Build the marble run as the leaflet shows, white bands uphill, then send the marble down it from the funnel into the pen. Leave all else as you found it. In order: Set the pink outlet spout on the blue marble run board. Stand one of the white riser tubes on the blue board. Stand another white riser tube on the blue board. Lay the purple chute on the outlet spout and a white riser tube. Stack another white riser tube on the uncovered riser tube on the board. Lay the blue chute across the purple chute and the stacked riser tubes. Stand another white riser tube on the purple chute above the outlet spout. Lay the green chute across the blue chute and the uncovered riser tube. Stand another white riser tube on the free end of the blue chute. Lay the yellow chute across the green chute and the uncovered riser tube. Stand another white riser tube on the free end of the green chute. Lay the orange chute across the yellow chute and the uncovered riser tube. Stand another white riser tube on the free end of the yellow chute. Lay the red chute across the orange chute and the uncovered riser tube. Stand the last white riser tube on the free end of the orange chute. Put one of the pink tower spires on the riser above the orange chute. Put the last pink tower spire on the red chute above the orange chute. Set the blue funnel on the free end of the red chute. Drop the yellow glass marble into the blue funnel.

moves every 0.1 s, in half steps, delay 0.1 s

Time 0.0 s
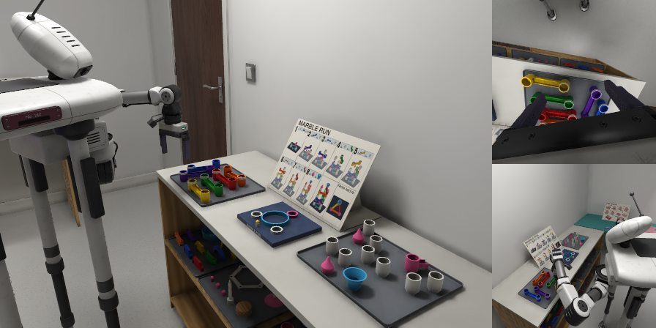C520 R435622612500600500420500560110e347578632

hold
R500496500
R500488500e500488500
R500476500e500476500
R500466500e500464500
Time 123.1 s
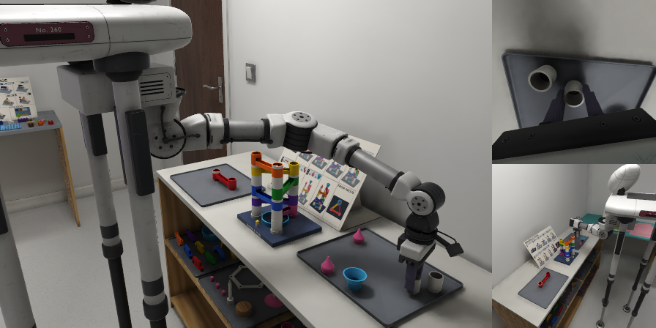C520 R606654458501600500434501425033e539572514

R498458504
R485446523498502500500
R471448544
R458446566500504502500
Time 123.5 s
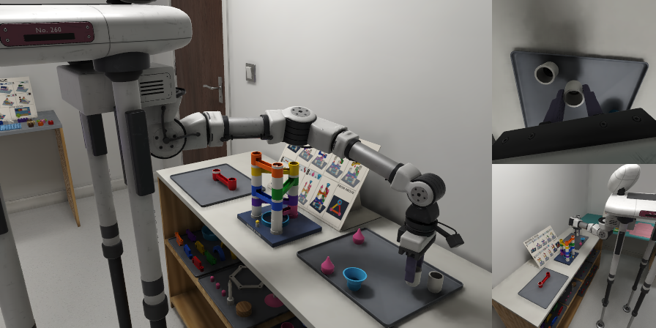C520 R605647459501600500433501426033e538567518

R450446575500504502500
R443448581500504502500
R443450583500504502500
R443450583500506502500
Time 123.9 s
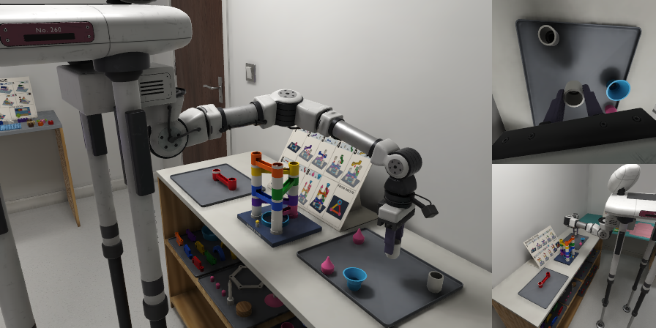C520 R595636474501600500431500427033e531559536

R443452583
R443452585500504500500
R445452585500504500500
R443452585502504502500
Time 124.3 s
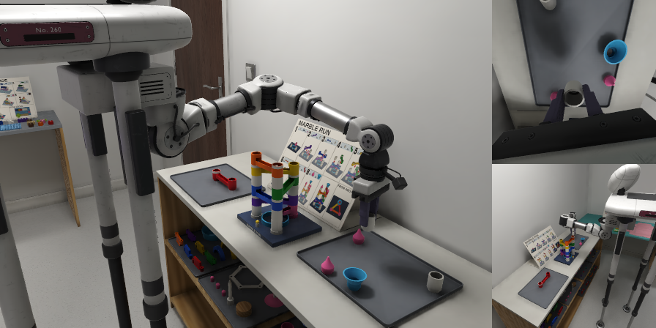C520 R582625494501600500429501430033e514549556

R443452585502504502500
R443454585500506502500
R443452583
R445452583500504500500
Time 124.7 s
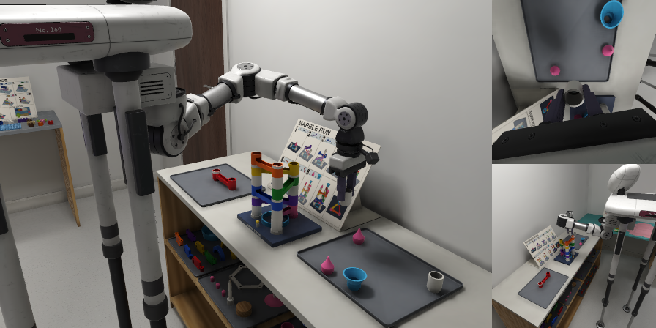C520 R571617509500600500427500432033e501544565

R445452583500504500500
R443454585500506502500
R443454585
R443458585500504500500
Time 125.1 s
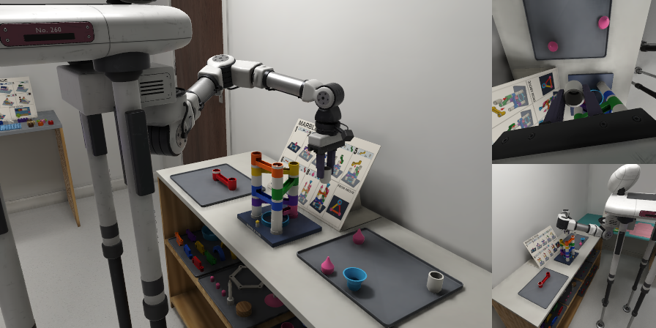C520 R559607526500600500424500435033e482538573

R443460585500504500500
R443466585502504500500
R447474579502504502500
R461494558
